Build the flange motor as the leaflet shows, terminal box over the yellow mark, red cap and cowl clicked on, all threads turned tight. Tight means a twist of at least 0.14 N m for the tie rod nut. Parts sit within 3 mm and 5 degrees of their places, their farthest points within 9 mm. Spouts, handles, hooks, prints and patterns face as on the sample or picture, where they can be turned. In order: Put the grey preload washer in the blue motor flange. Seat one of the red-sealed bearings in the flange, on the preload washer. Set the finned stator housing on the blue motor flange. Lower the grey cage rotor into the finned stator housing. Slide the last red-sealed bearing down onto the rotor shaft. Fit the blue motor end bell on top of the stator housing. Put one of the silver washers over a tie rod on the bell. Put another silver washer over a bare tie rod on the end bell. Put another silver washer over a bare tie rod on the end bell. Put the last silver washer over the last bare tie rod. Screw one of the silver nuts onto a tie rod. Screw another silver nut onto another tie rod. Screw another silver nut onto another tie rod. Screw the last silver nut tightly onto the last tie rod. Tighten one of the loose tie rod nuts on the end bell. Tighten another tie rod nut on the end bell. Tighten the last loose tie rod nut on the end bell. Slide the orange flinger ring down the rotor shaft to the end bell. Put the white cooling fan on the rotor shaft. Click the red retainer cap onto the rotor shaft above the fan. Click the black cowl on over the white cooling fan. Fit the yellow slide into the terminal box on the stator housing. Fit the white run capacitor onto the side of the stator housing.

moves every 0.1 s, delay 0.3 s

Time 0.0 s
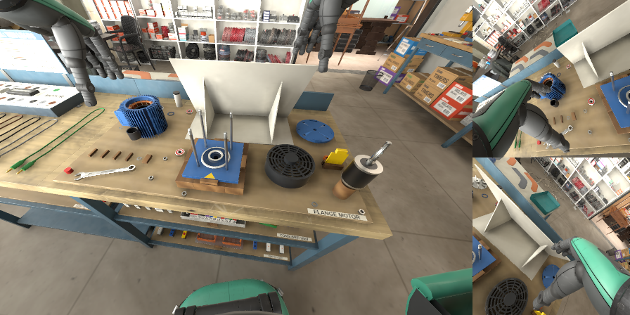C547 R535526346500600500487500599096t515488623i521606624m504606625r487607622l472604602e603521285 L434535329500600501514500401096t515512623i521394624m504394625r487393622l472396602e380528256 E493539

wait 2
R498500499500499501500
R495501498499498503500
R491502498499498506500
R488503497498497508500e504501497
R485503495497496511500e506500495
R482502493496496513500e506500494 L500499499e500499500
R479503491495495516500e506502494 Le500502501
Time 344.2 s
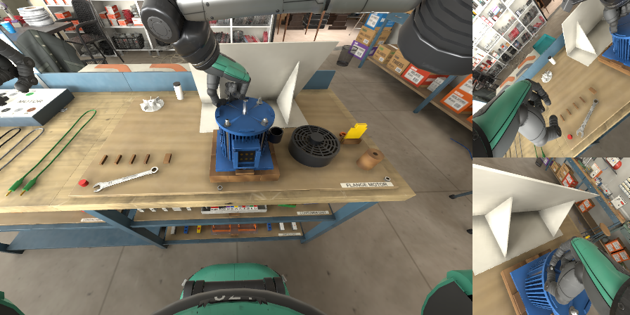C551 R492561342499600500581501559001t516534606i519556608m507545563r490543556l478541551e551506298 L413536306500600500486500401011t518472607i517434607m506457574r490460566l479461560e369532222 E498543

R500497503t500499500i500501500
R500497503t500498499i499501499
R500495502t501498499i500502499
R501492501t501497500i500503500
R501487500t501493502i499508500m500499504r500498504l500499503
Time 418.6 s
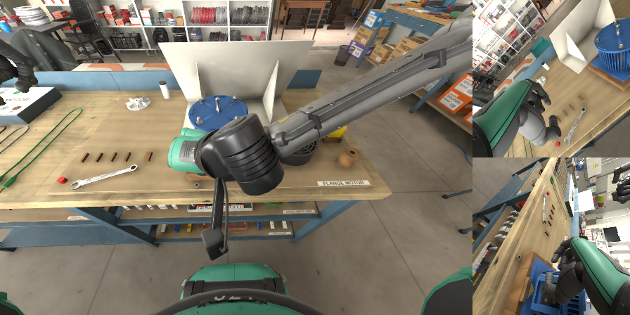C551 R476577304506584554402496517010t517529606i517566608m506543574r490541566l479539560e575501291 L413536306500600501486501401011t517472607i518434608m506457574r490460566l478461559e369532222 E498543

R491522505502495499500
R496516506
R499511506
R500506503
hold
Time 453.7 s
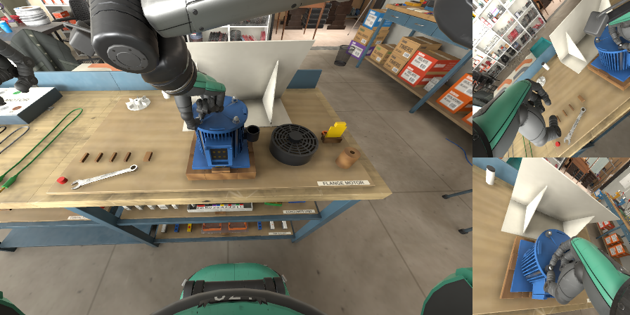C551 R477560322500600500533500594003t516533606i518558609m506544564r491541557l478540552e554500294 L413536306500600501486501401011t517472607i518434608m506457574r490460566l478461559e369532222 E498543

R500499502501446500500t501495501i499506500m500500506r499501504
R499499501501446500500t501500499m500500506r499500504l500499505e539522498
R499500501500446500500m500500505r500500504
R498500501500447501500t500502500i500499500r500500502l500500504
R498500501500448501500r500500502
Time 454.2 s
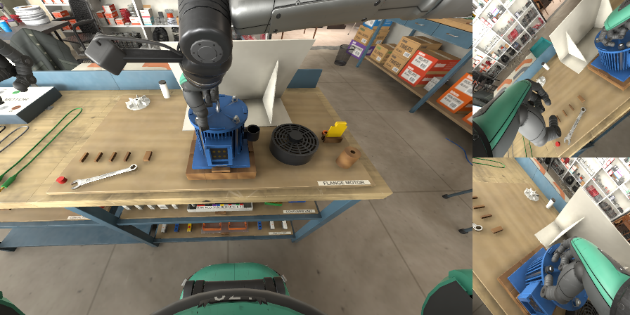C551 R476560323500600500454500589015t517525607i517567608m506543570r490541561l479539555e572505294 L413535306500600501486501401011t517472607i518434608m506457574r490460566l478461559e369532222 E498543

R498500501500449501500r500500502
R498500501500448501500e487528511
R498500500500447500500
R498500499500446500500m500500501
R498500498500446500500e457513512
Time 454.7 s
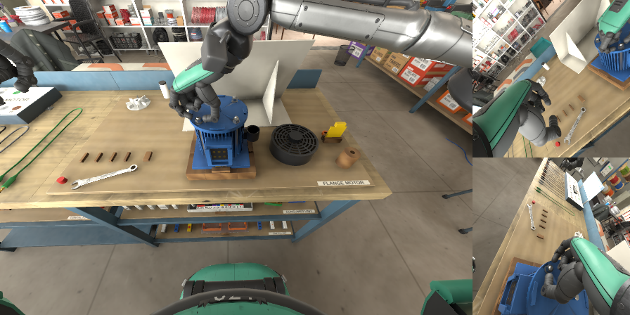C551 R475560324500600500401500515013t517527607i517567608m506543574r490541565l478539560e580520296 L413536306500600501486501401011t517472607i518434608m506457574r490460566l478461559e369532222 E498543

R498500498500446500500t500502500i500498500
R499500497501446500500t500503499i500497499m500500499
R499501497501448500500t500502500i500499500m500501500e448496501
R500500498500465499500t500504499i500496499m500500499l500500499
Rt500500501i500500501m500500501l501500500
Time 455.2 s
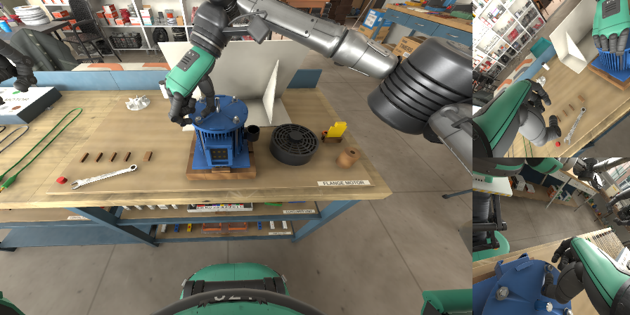C551 R475560323499600500440499420010t517529606i517565608m506543574r490541566l478539560e556529303 L413535306500600501486501401011t517472607i518434608m506457574r490460566l478461559e369532222 E498543

R501500500501497499500t500499500
hold
hold
R501501500500499500500t500502500i500497500
R501502500500497500500t500505500i500494500
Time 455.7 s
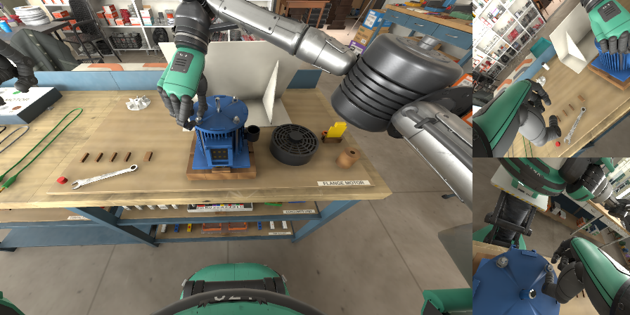C551 R475560322500600500467499405009t517530607i518564608m506543574r490541566l479539560e547528303 L413536306500600501486501401011t517472607i518434608m506457574r490460566l478461559e369532222 E498543

R501501500500499500500
R501500500500506500500i501494500
R501500501500525500500t500497500i501494500
R501500502500543500500t501500499i501497498m500500499e545503500
R502500502500552500500t501507496i501493494m500500497r500500498l500500498
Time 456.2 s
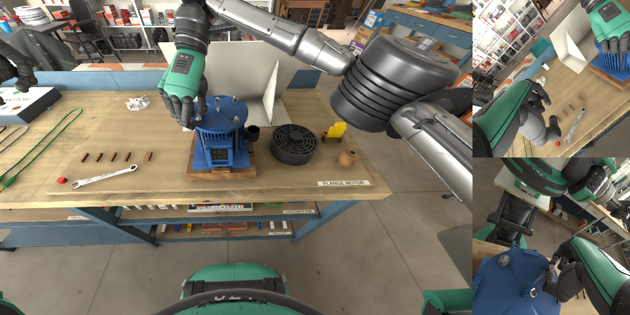C551 R475561322500600500468500405004t517533607i518559609m506543575r490541566l479539560e546528302 L413536306500600501486501401011t517472607i518434608m506457574r490460566l478461559e369532222 E498543

R503500503500554500500t502514493i503488491r500500497
R502499503500555501500t502513493i503487491m500500497r500500497l500500497e549490489
R502499502500555501500t502513493i504485491m500500497r500500497
R503498501500553501500t501513494i503485491m500500497r500500497l501501498
R503498501500552501500m500500497r500500497l501501498e523471486
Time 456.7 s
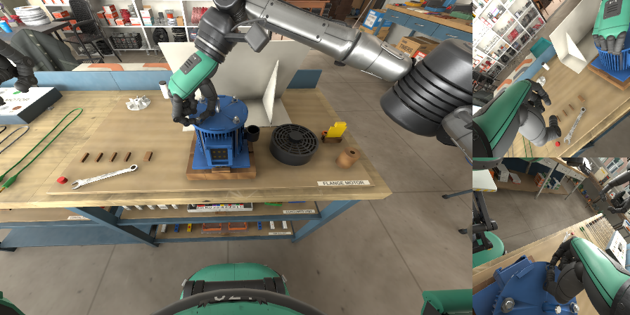C551 R475561323501600500410501457001t518534605i518557608m507543572r490541564l479539558e566529302 L413536306501600501486501401011t517472607i518434608m506457574r490460566l478461559e369532222 E498543

R502499500500551501500m500500497r500500497l500501498
R502499499500550500500
R502499499500551500500m500500497r500501497l500500498e488467494
R502499499500553500500
R502499499500554500500t503513493m500500497l500501498e467471499
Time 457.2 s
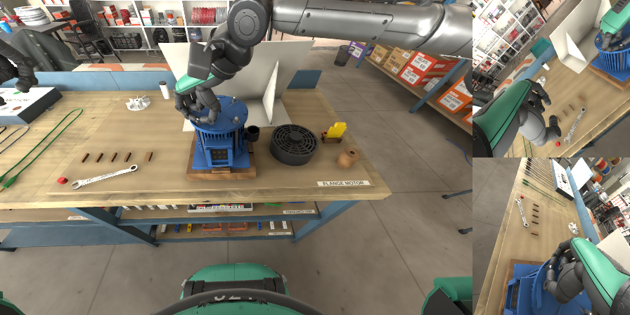C551 R476561324500600500412500548001t517535606i519557608m507544567r490541559l479541554e581517295 L413536306500600501486501401011t517472607i518434608m506457574r490460566l478461559e369532222 E498543

R501499499500554500500
R501499498500554500500i502486492m500501499r499501499l500501499e453480501
R501499498500554500500t502512493i502488493m500501499
R500499499500541500500t501506497i501494497
R500499500499521500500t499500500i501500500m500499501r501499501
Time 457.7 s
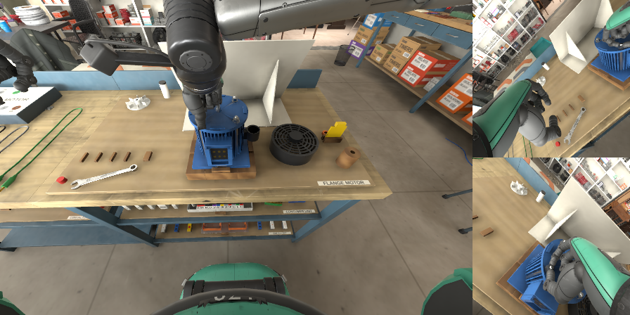C551 R477561323500600500488500599000t517534606i519556607m507544563r490542557l478541552e569502294 L413535306500600501486501401011t517472607i518434608m506457574r490460566l478461559e369532222 E498543

R501499500499506500500t500499500i501501500m500499501
R501500501499498500500t500498499i500501499
R500500501499481500500t500498500i500501499e516500499
R499500502500462500500t500496500i500503499
R500500502500450500500t500493501i499508500m500500505r500499502l500499501e546511499
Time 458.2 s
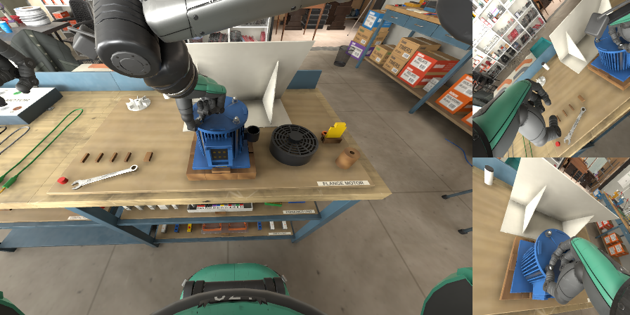C551 R477561323500600501535500594003t517533607i519558608m507544564r491541557l478542551e554499294 L413536306500600501486501401011t517472607i518434608m506457574r490460566l478461559e369533222 E498543

R500500501500446500500t500493500m500500506r499501504l501497503
R499499501500445500500t500498499i498505500m500500506r499500505l501498506
R498500501500445501500t500502499i499502500m500500506e538527499
R498500501500446501500
R498499501500448501500r500500502l500500502
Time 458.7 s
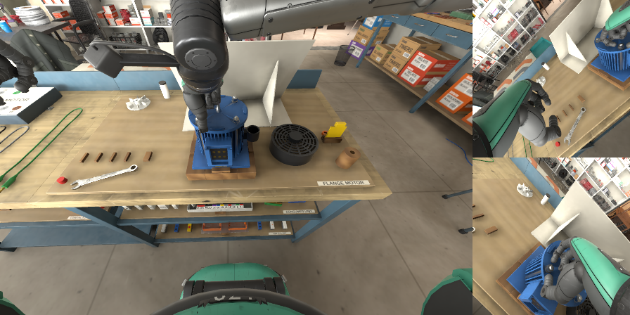C551 R477561323501600500462500593015t517524607i518565608m507543569r490541560l479540554e570503294 L413536306500600501486501401011t517472607i518434608m506457574r490460566l478461559e369532222 E498543

R498499501500450501500r500500502l500500502
R498500500500450501500r500500502
R498500499500448501500r500500502e483528512
R498500499500446501500
R498500499500446500500m500500501r500499501
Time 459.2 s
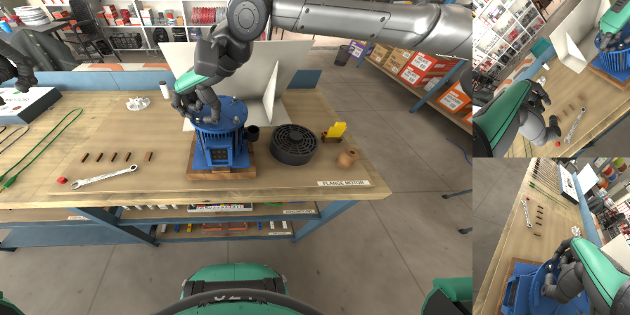C551 R476561324501600500403501524013t517527606i518567607m507543574r490541564l479539559e581517295 L413536306500600501486501401011t517472607i518434608m506457574r490460566l478461559e369532222 E498543

R498501498500446500500e455510511
R498500498500446500500t500501500i500499500
R499499498500446500500t501506498i501495498m500500498r500500498l500500499
R500500498501454499500t500504500i500496500m499500500r500501500l500500501e452496500
R500500498501473499500t500503501i500496501l500500501
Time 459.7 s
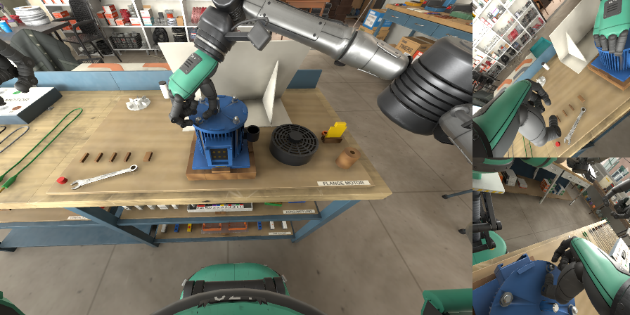C551 R475561323499600500432499427012t517527606i518566607m507543574r490540566l479539559e560529302 L413536306500600501486501401011t517472607i518434608m506457574r490460566l478461559e369532222 E498543

Rt500501501i500497501m500500501r500500501
R501500500500500500500t500502500i500495500
R501500501500513500500t500503500i501495500
R500500502500533499500t500498500i501495500e533501501
R501499502500548499500t500501499i500498499
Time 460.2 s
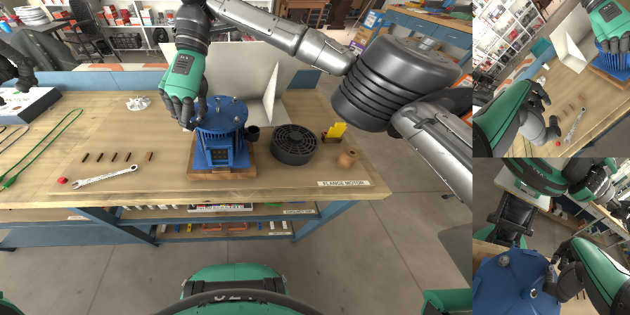C551 R475561322500600500469500405005t517532606i518561608m506543574r490540566l478539560e547528303 L413536306500600501486501401011t517472607i518434608m506457574r490460566l478461559e369532222 E498543

R502499502500553500500t501507496i501493495m500500498r500500498l501500498
R503499503500554501500t502514493i502488492m500500497r500500497e552494491
R502500502500555501500t503515493i503487492m500500497r500500497l501500497
R502499500501554501500i503487493m500500497r500500497e540478485
R503498498500553501500i503487493m500500497r500500497l500500497
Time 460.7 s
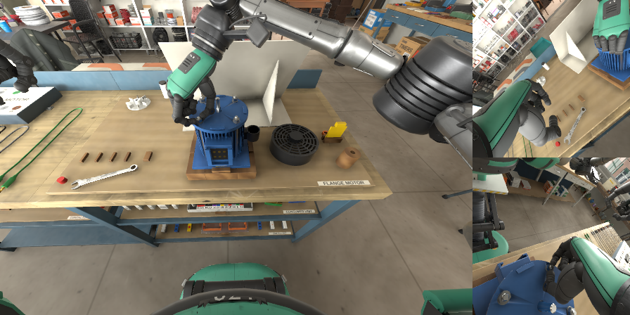C551 R475561323501600500416501446001t517534605i519557607m506543573r490540565l479539559e563529302 L413536306501600501486501401011t517472607i518434608m506457574r490460566l478461559e369532222 E498543

R503498496500552501500t503512494i502488494m500500497r500500497
R502498495500550501500m500500497r500500497l500500498e506466488
R501498495501549500500i502488493m500500497r500501497l500501498e495465491
R500499495501551500500e483466494
R500498494501553500500m500500497r500501498l500501498e471468497
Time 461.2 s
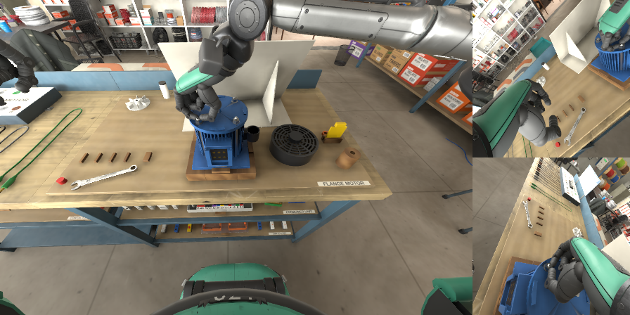C551 R476561324500600499408501538000t516538605i520555607m507543568r490540560l479539555e581518295 L413536306500600500486501401011t517472607i518434608m506457574r490460566l478461559e369532222 E498543

R499498494501554500500e462472499
R499499494500555500500t507512493m500501498r500501498l500501498e454476500
R498499495500555500500e449482500
R497498496501550499500t505508496i500491495e450487499
R496498497501533499500t501502499i500498499r500500501
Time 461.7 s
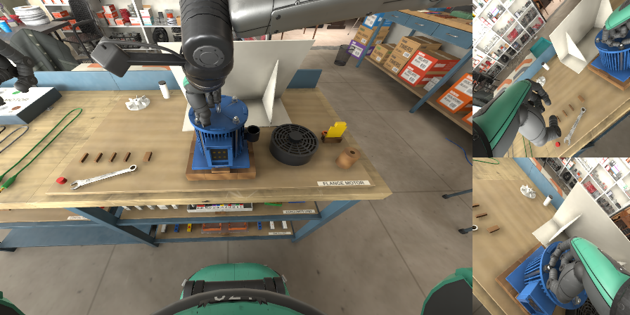C551 R478561324500600499477501597000t513539605i520554607m507543564r490541557l479541552e571501292 L413536306500600500486500401011t517472607i518434608m506457574r490460566l478461559e369532222 E498543

R494498498501514499500t499498500i498501500m500499501r500499501l500499501
R494499498500502499500t500494502i497503500
R496499498500492499500t501493503i499503500
R496500500500473500500t502493503i500503499
R496501501501456500500t503489504i499507500m500500502r500500502l500500502e539507500
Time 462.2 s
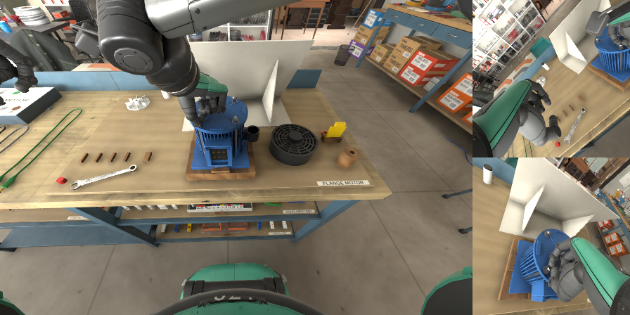C551 R478561323500600500535500594000t512542602i521554607m507544564r491541557l478541552e554496292 L413536306500600501486501401011t517472607i518434608m506457574r490460566l478461559e369532222 E498543

R497501502501447500500t506485505i499511500m500500506r500498503l500500503e546514500
R497500502501445500500t508486504i497510501m500500506r500499505l500499503
R498499501501445500500t503497500i498504500m500500506l500500503e540523499
R499499501501446500500m500500504l500500502
R499499501500448501500t500504498i500499500m500500503r500500502l500500502
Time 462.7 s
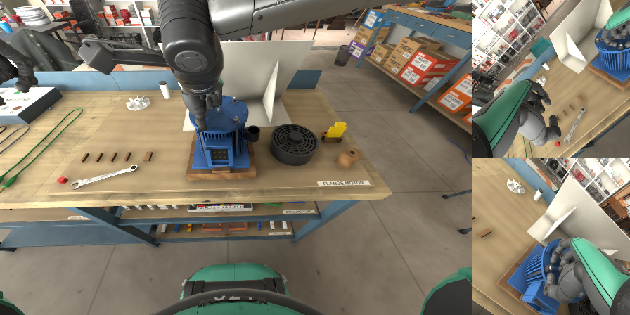C551 R477561323500600499473501596012t515527607i519565607m507543568r491540560l478541554e567500293 L413536306501600501486501401011t517472607i518434608m506457574r490460566l478461559e369533222 E498543

R499500502500449501500r499501503l501499503
R498500501500449501500t500501500e500543512
R498500501500447500500r500500502
R498501500500446500500m500501501r500500501
R498500499500445501500
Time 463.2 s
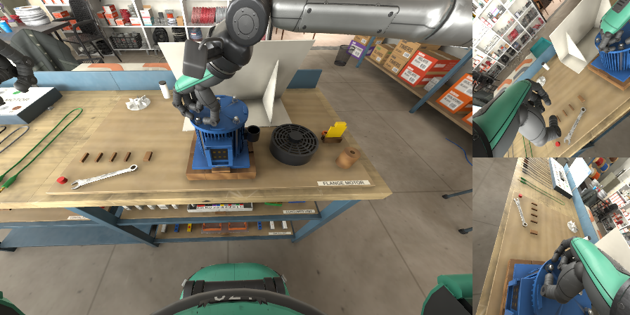C551 R476561324501600500406501534013t518527606i518567607m507543574r490540565l479540559e581514294 L413535306500600501486501401011t517472607i518434608m506457574r490460566l478461559e369532222 E498543

R498500498500445501500e457513512
R498500498501446500500t500502500i500498500e452501509
R499500498501446500500t500503499i500497499m500500499
R500500498501448500500t500501500i500499500m499500500e447494502
R500500498500465499500t500504499i500497499m500500499r500500499l500500499
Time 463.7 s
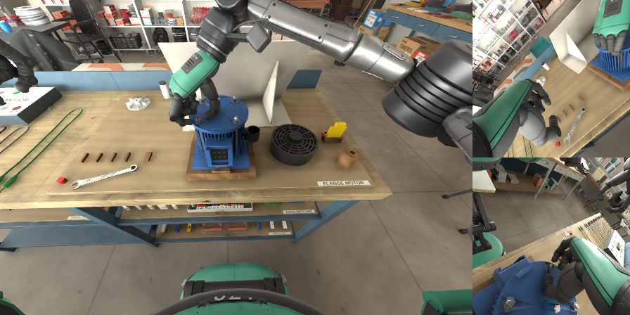C551 R475561323500600499419499441013t517527606i518567607m507544575r490540566l479539560e567529301 L413536306500600501486501401011t517472607i518434608m506457574r490460566l478461559e369532222 E498543

R500499499501486499500t500500501i500500501m500500501r500501500l500499500
R501500500t500502499i500497499m500500499r500500499l500500499
Rt500499501i500501501m500500501r500500501l500500501
Rt500499500
hold
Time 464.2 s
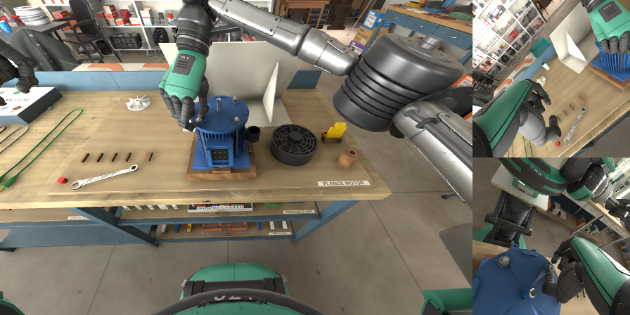C551 R475561322499600499467499405008t517530606i518564607m506544574r490540566l479539559e548528303 L413536306500600501486501401011t517472607i518434608m506457574r490460566l478461559e369532222 E498543

R499500499500494500500
R500500499500482500500
R501500498500472499500e474488495
R500499498500469499500e472478492
R500499499501473500500t500505500i500495500e478474491
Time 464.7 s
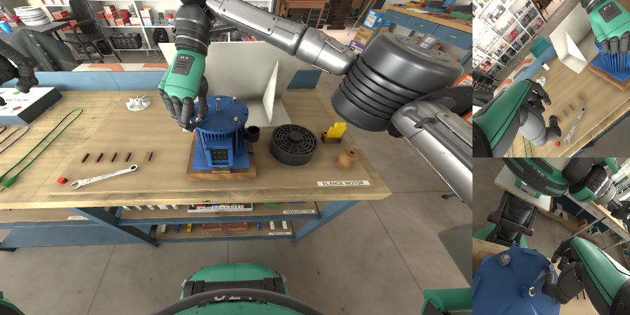C551 R475561322499600500473500404009t517530606i518565608m506544575r490540567l478539560e546528303 L413536306500600501486501401011t517472607i518434608m506457574r490460566l478461559e369532222 E498543

R500499499501483500500e486481493
R501499500i500495500
R501500500500501500500t500498500i501495500
R500500500499514500500i501495500e511498502
R500500501500534500500t500500499i500498499e531503507
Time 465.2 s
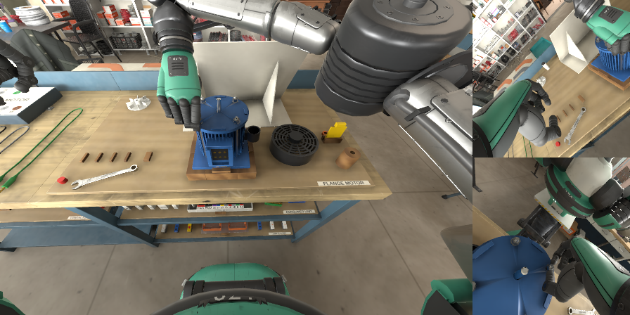C551 R475561322500600500516500401004t517533606i518561608m506544575r490540567l478539560e535519299 L413536306501600501486501401011t517472607i518434608m506457574r490460566l478461559e369532222 E498543

R500500503500551500500t501507497i501494496m500500497r500500498l501500498
R501500503500558501500t501513494i502489492r500500497l501500497
R501499503500559501500t502514493i503486491m500500497r500500497e561493498
R501498503500559501500m500500497r500500497l501500497
R502498503500559501500t502513493i503485491m500500497r500500497e554479486
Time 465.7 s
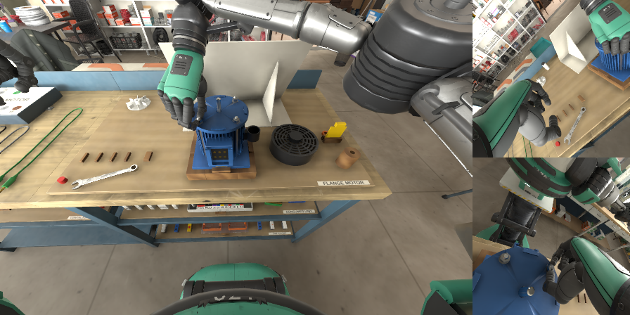C551 R475561322501600500464501407002t517533605i518557608m506544573r490540565l479539559e546519301 L413536306501600501486501401011t517472607i518434608m506457574r490460566l478461559e369532222 E498543

R502499502500558502500m500500497r500500497l500500498
R502498502500556502500m500500497r500500497l500500498e532462476
R502498501500553502500
R502498500500550501500t502513493i502486492m500500497r500501497l500501498
R501498499500547501500e482440465
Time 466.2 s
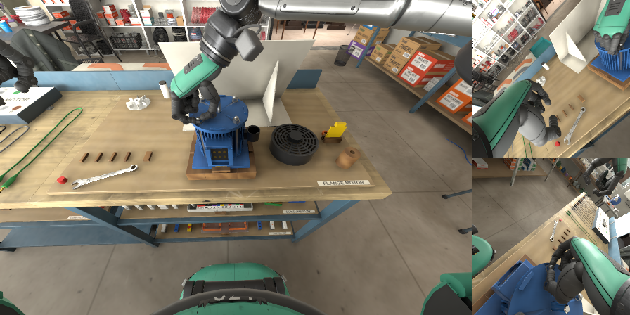C551 R475561323501600500401501485000t517535605i519556607m507544568r490540561l479539555e573511296 L413536306501600501486501401011t517472607i518434608m506457574r490460566l478461559e369532222 E498543

R500498499499546500500m500500497l500501498
R500498498499547500500m500501498r500501498e449440452
R501498498500549500500e444453454
R501499499500551500500e453475472
R501499498500555500500t503514492m500500499r499502499l500501499e465496497
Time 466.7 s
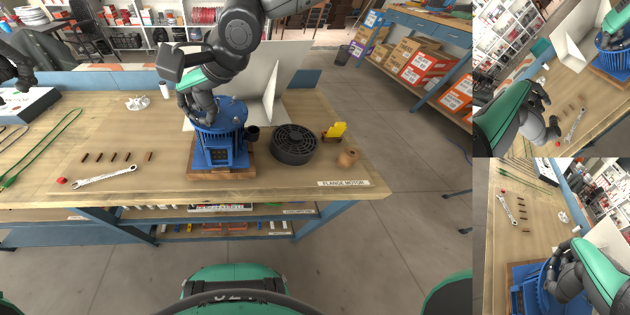C551 R476561323500600499425501566001t517535606i519556608m507544564r490541557l478540552e570484280 L413536306500600500486501401011t517472607i518434608m506457574r490460566l478461559e369532222 E498543

R501499498500557500500e471511516
R500499498500558499500e472522528
R499499498499558499500e471532535
R499499498499558499500e472539537
R499499498499552500500t502509495i501491495e476540533
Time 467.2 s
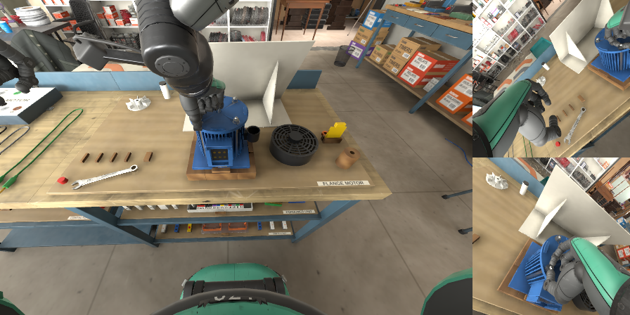C551 R477561323499600500512500599001t517534606i519556608m507545563r490543556l478542551e549473271 L413536306500600501486501401011t517472607i518434608m506457574r490460566l478461559e369532222 E498543

R500499499499533500500t501502499i500498499e485529522
R500499499498514500500t501499500i500501500e495517512
R501499499498502499500t501499500e501510508
R501500500499492499500t501498499i501501499e510511510
R501501501499472500500t500497499i500502499e527509512
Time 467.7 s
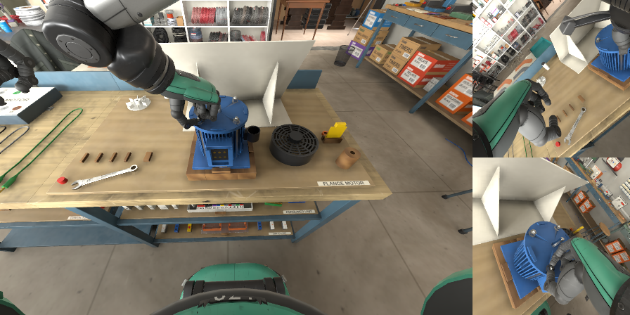C551 R477561322499600501580500560002t516533607i519558609m507545562r490543556l478542551e537491287 L413536306500600501486501401011t517472607i518434608m506457574r490460566l478461559e369532222 E498543

R501501502499455500500t500493499i499508499m500499503r500499502l500499501
R501499502500447500500t500492501i498508500m500499507r501496504l501498505
R501499500500446500500t500496500m500499508r500499505l500499504e550503502
R500499500500446501500t500501500m500500506r500499503l501498504
R499500501500446501500m500500505r500501504l501499504e550515501
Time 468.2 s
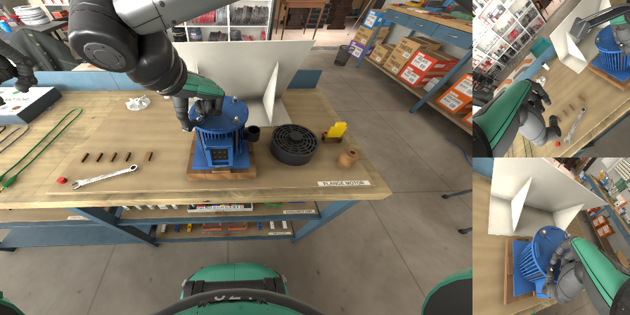C551 R477561323500600500546500589011t517527606i519563607m507544564r490542557l478541551e547493290 L413536306501600501486501401011t517472607i518434608m506457574r490460566l478461559e369532222 E498543

R499500502500446500500r500501504l501499504
R499500502500447500500r500501503
R499500501500448501500r500500502e531527502
R498500501500450501500
R498499501500451501500r500499501
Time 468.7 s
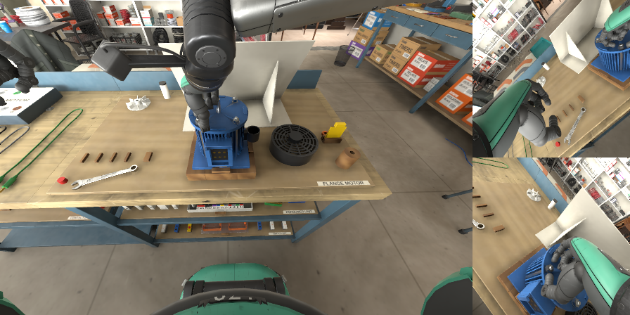C551 R477561323501600500444501583013t517527606i517567608m507543574r490542564l479539559e575503292 L413536306501600501486501401011t517472607i518434608m506457574r490460566l478461559e369532222 E498543

R498500501499451501500r500499501e501545514
R498500501499450501500
R498501499499448500500t500501500i500498500
R498500499500446500500t500502500i500497499
R498500498500446500500t500501500i500499500
